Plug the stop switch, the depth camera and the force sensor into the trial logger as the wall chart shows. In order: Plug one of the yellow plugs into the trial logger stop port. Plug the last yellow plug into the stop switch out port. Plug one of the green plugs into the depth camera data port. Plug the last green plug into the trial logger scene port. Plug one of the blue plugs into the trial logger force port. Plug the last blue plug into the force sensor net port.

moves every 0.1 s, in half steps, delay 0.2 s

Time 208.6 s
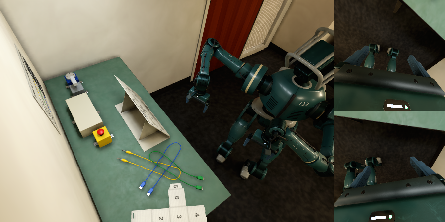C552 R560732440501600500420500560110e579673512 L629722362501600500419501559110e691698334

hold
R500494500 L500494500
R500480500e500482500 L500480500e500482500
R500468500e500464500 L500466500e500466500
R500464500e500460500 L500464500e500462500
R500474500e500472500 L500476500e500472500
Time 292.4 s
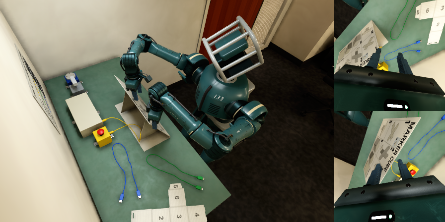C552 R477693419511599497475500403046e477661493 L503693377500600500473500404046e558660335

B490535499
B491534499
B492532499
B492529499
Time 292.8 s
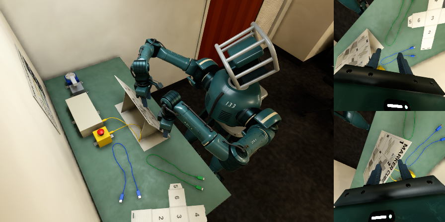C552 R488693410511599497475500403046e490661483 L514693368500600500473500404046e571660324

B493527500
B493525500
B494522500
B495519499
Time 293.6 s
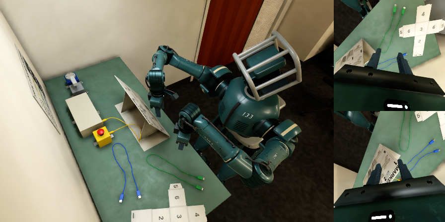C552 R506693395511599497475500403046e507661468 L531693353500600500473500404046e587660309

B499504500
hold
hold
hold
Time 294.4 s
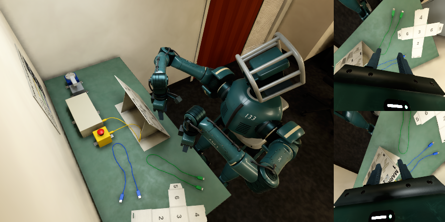C552 R510695391511599497475500403046e509661465 L537693351500600500473500404046e591660306

R563576444 L607510494e573482450
R566578440 L614510494e571494453
R566578440 L612510495e568504458
R567578442 L603510495e566504464
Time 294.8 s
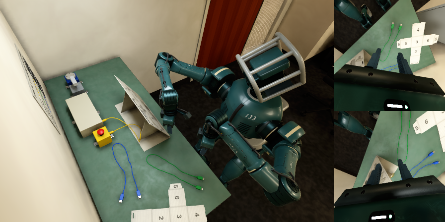C552 R522709381511599497475500403046e507664458 L557695349499600500473500404046e603658296

R567578442 L589508496502498498500
R566578440 L575506497
R566580440e509528416 L557504497500500498500
R567578442e514528419 L538504497
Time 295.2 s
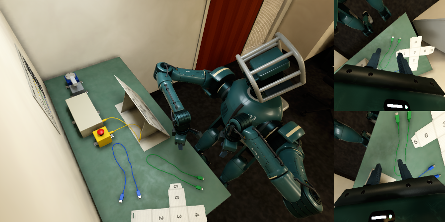C552 R536727368511599497475500403046e506669443 L578697348499600500474500404046e617659288

R567578442e520534417 L520502499
R566580440e526540416
R561578445e530542423
R554576451500500498500e531546431
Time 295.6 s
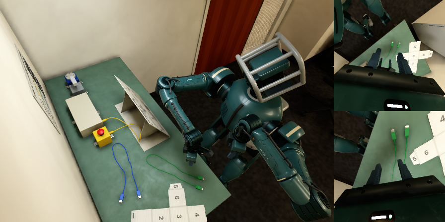C552 R551744355511599497475500403046e509676424 L585698348500600500474500404046e623659285

R541570462e527542449
R529562473
R513552487
R503538495
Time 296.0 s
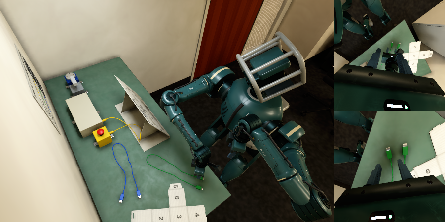C552 R562760345512599498476501403046e516685409 L586698348500600500474500404046e623659285

R498520500
R498506500
hold
hold
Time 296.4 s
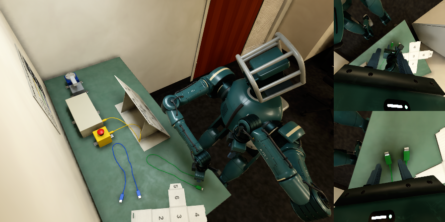C552 R563767344512599497476500403046e518690407 L585698348500600500474500404046e623659285

hold
R500502500500500500497
R502506500
R504508501498500500497
R506508501
R505510503500500500497
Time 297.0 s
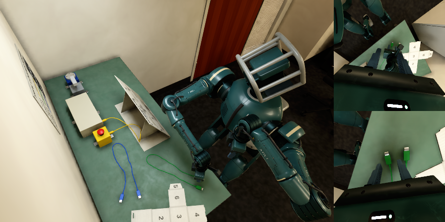C552 R563767344512599497476500403043e518691407 L585698348500600500474500404046e623659285

R504510501
R502510502
R502510502
R500510500
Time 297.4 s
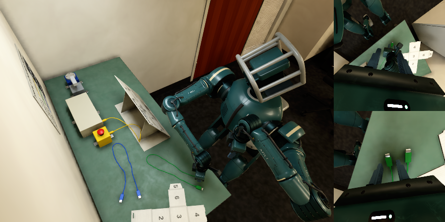C552 R564769345512599497476500403037e518692406 L585698348500600500474500404046e623659285

R500510500
R500510500
R500508500
R500508500
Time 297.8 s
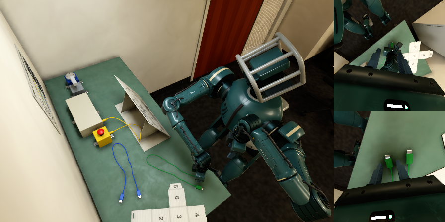C552 R564772345512599497476500403037e518693406 L585698348500600500474500404046e623659285

R500508500
R500510500
R500508500
R500500500
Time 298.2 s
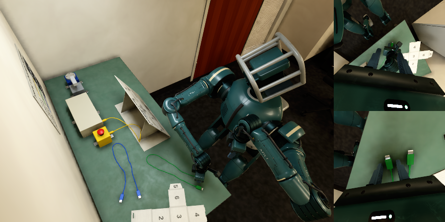C552 R564773345512599497476500403037e518694406 L585698348500600500474500404046e623659285

hold
hold
hold
hold
hold
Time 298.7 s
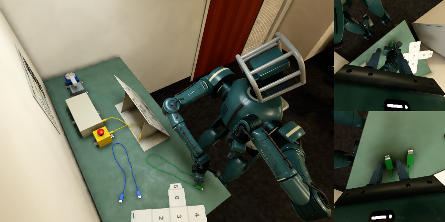C552 R564773345512599497476500403037e518694406 L585698348500600500474500404046e623659285

hold
R500498500500500500463
hold
hold
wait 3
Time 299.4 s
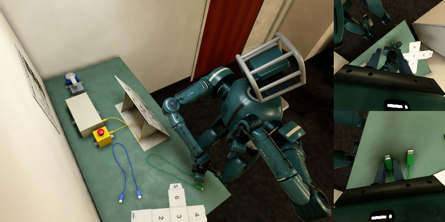C552 R564773345512599497476500403021e518694406 L585698348500600500474500404046e623659285

hold
hold
R500480500
R501460504
R502446528
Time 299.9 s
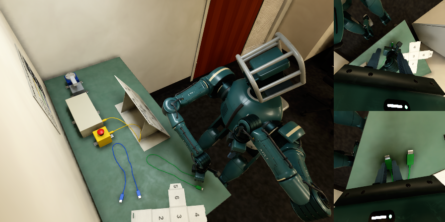C552 R564773345512599497476500403016e518694406 L585698348500600500474500404046e623659285

R504442554
R505448575
R506458589e472464556 L498504500
R506464591e473464560 L493520495
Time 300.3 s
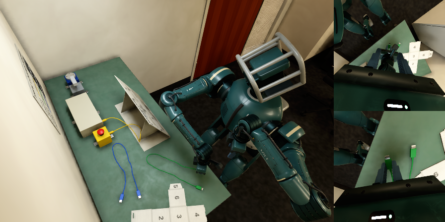C552 R565761352512599496475499403016e515688411 L585698348500600500474500404046e623659285

R506470587 L485540489500502500500
R503474577 L473564480500504500500
R504480563502500502500 L466584475500506500500
R502484547 L461596472500506500500e495552489
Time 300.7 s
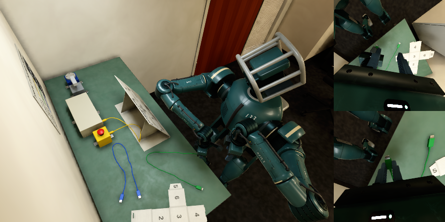C552 R566754372512599496475499403016e509681424 L583704346500600500473500404046e623662284

R503490532 L459600473500508502500
R502494516 L458602471500508502500
R499498504 L458604471500508502500
L458604471498508502500
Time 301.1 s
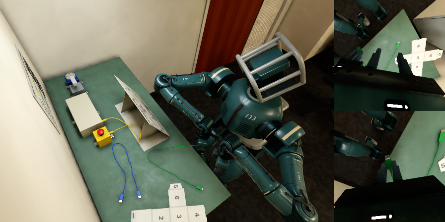C552 R567750381511599497475500403016e507678432 L575725341501600500467500405046e621673282

L459604473498508500500
L461600474500508500500e487540505
L466596475500508502500e489540507
L473580482e491536506
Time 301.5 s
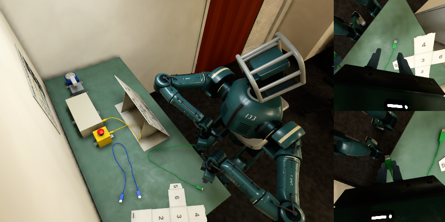C552 R567750381511599497475500403016e507678432 L566748334501600500462500408046e619686282

L483570488500502502500
L490554494
L498538498
L498518500
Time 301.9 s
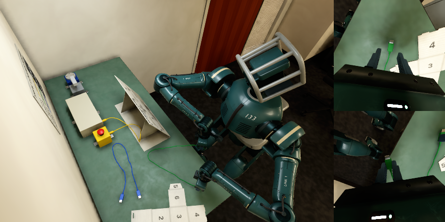C552 R567750381511599497475500403016e506678432 L561765331501600500459501409046e617694283

hold
hold
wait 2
L500502500498496500492
L498506500498490500500
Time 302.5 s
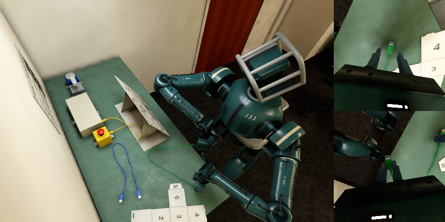C552 R567750381511599497475500403016e507678432 L561768331500600500459500409046e616697284

L498510500500488500491
L500510500500492500500
L500510500500496500500
L500510500
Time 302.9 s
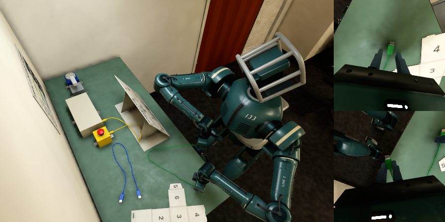C552 R567750381511599497475500403016e506678432 L560769331500600500464500407036e616697284

L500510500
L500510500
L500510500
L500508500
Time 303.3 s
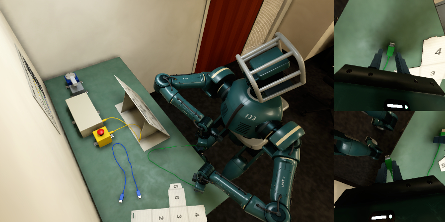C552 R567750381511599497475500403016e506678432 L560771331500600500466500406036e616699284

L500508500
L500508500
L500500500
hold
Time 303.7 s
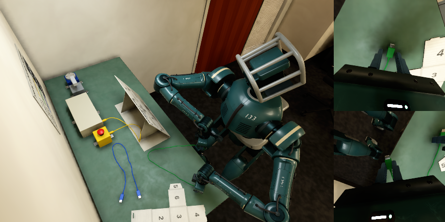C552 R567750381511599497475500403016e507678432 L560773331500600500466500406036e616699284

hold
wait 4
L500498500500500500464
hold
hold
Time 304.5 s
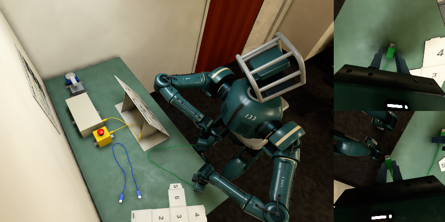C552 R567750381511599497475500403016e506678432 L560773331500600500466500406036e616699284

hold
hold
hold
hold
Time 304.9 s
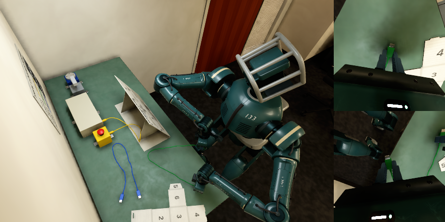C552 R567750381511599497475500403016e506678432 L560773331500600500466500406016e616699284

hold
R497482503 L502478500500498500500
R491460506500502502500 L504452501
R488438509500504502500 L505426503500496500500
R484422510500506502500 L507406503500492500500
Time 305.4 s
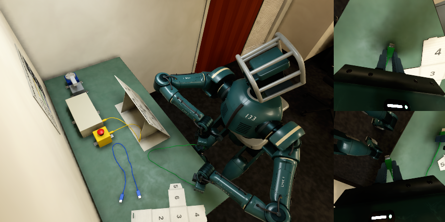C552 R566747381511599497475500403016e506677433 L561769331500600500467500406016e616698284

R478412511501510504500 L507392503500484500500
R476410512503512503500 L509388504500474500500
R470410511502518502500e508450545 L509388504502458498500e503442495
R463410508500522500500e510456551 L507386505502444498500e500438500
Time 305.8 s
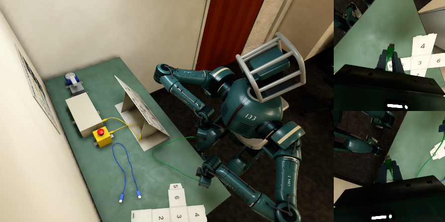C552 R562730383508600496469499405016e507669439 L562748332499600500475499403016e618690282

R461412507500526498500e509464549 L508386506502438500500e501440504
R458414505500528498500e510470543 L507388505500436500500
R456414504500530498500e513472538 L506394501500436498500
R451416501500532498500e513474532 L503402497502434498500
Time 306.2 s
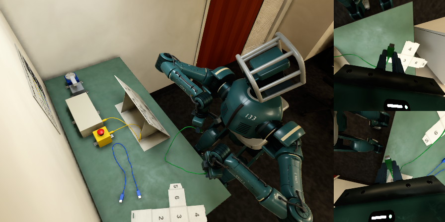C552 R554711385508600495453500412016e509659450 L564724333499600500516500401016e619677282

R446422498500536498500e512476526 L498418492502434498500
R439428493500542498500e511478520 L497428486502434498500
R429436487498546498500e509482514 L494440483503434497500
R424446481496550499500e508486508 L492452481503434497500
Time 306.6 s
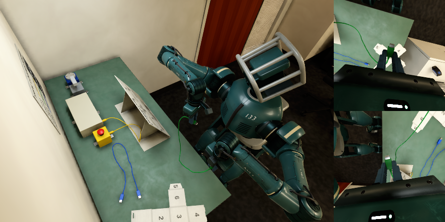C552 R543693385508599492432500427016e511654457 L564703332500600500562500421016e620666284

R417456476495554497500e507488503 L490460476503432497500
R414466475495556497500e505490497 L488466474504432499500
R413474471494556499500e504492491 L487470472504434499500
R413480469494556499500e503492485 L487470472504434499500
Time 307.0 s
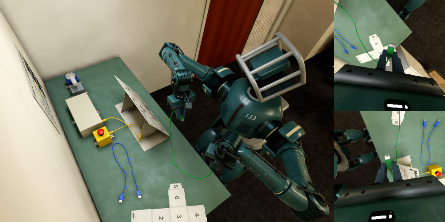C552 R526682381507599487409501458016e513650459 L563693327501600503592500461016e622659286

R413482469494556499500 L487470472504434499500
R412484467492556500500 L485472473504434499500
R410488465492556502500 L485472471504434501500
R408492464492556502500 L485472471502434502500e512480506
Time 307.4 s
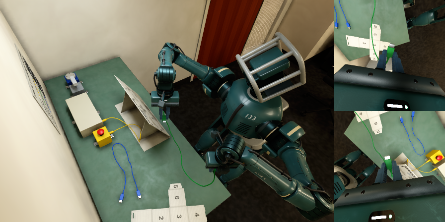C552 R507677374501598481400500499016e514649456 L560686321499600506599500510016e624656286

R410494463491556504500 L485474469503434503500e512480506
R410496463491556504500 L480478468505434503500e507486505
R412498465491552506500 L480482466505434503500e505488505
R416500466491550506500 L477484464503434503500
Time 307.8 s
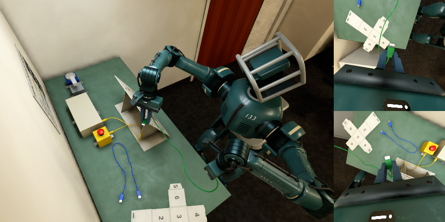C552 R487675367490597477409500541016e514648448 L556681315494600508582501557016e626653287

R427500469493544506500 L477486460503434505500
R441502475495536505500 L474490459503434505500
R456502479495526505500e510498463 L474492457501434506500
R468502487497518505500 L473494455501432506500
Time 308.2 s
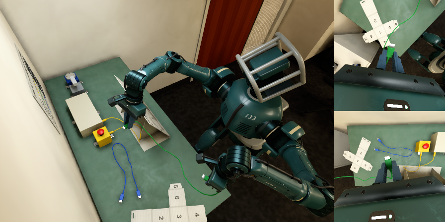C552 R471675361480595477426501567016e515648437 L552678308488599506550500587016e626651288

R482500494498510502500 L473494455501432506500e494486510
L473496453499434506500e490484510
L473496455499434506500e488486511
L475496454499434506500
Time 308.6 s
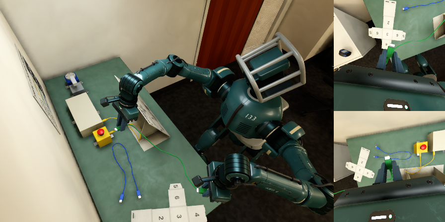C552 R464675358474594478437500578016e517648430 L545676297482598499495500600016e625649290

L475496454497438505500
L476498458497442505500
L480498466497448505500
L485498469497456503500
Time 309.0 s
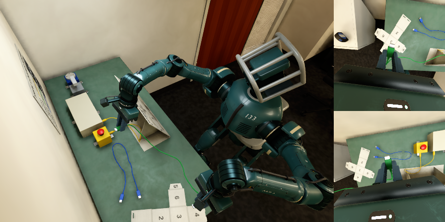C552 R464675358474594478437500578016e517648430 L540675287481598489450500586016e622646292

L488498476498468502500
L493498485498480502500
L496498493498490500500
L500498498500496500500
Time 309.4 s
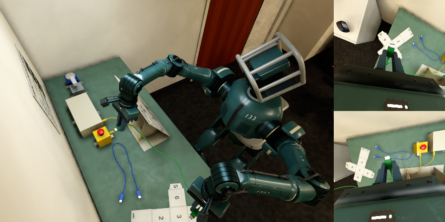C552 R464675358474594478437500578016e517648430 L537675281483597482427500568016e617646294

L500500500
hold
hold
hold
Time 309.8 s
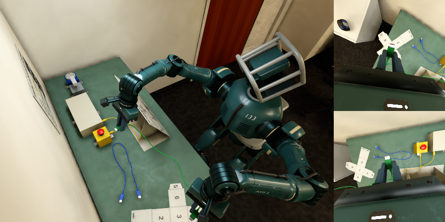C552 R464675359474594478437500578016e517648430 L536675280484597482424500565016e616645295

B500499500
B501497499
B502494499
B502492498
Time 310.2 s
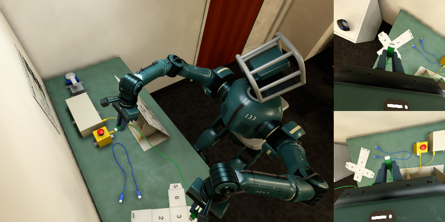C552 R464675359474594478437500578016e517648431 L536675280484597482424500566016e616646295

B502490497
B503488497
B504485497
B505483496
